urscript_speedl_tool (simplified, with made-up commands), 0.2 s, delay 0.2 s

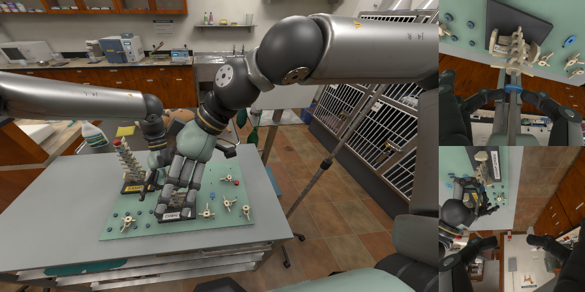R -110 270 210, -60 79 -13, 20 -1 -98, 42, tips 0 -31 129, 23 102 129, 0 29 130, -23 102 129. L -177 464 291, 19 85 -49, 93 0 36, 22, tips 0 22 130, 23 -91 138, 0 -17 131, -23 -90 138. Base. Camera 635, 0 67 74, 100 0 0

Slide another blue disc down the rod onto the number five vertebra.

right: speedl(in_tool([0.000, 0.000, 0.000, 0.00, 0.00, 0.00]), a=5)
right: rq_move(169)
right: set_thumb([0.000, 0.000, 0.000])
right: set_index([0.000, 0.000, 0.000])
right: set_middle([0.000, 0.000, 0.000])
right: set_ring([0.000, 0.000, 0.000])
left: speedl(in_tool([0.007, 0.001, 0.008, 0.00, 0.00, 0.00]), a=5)
left: rq_move(211)
left: set_thumb([0.000, 0.019, 0.006])
left: set_index([0.000, 0.000, 0.000])
left: set_middle([0.000, -0.025, 0.010])
left: set_ring([0.000, 0.000, 0.000])
set_base([0.000, 0.000, 0.00])
